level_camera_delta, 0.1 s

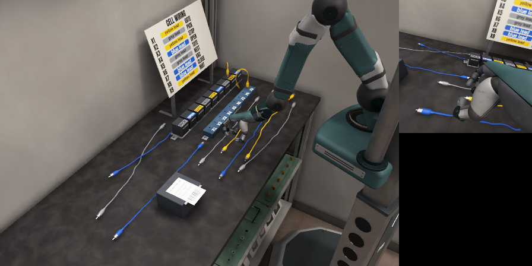R 116 919 1082, -32 88 -35, -70 3 71, 17, tips 17 25 107, 17 69 108, 6 43 74. Base. Camera 1027, 0 63 77, 100 0 0

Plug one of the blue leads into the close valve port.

R493528476501493501501t501500499i500500500m500500500 B500500500
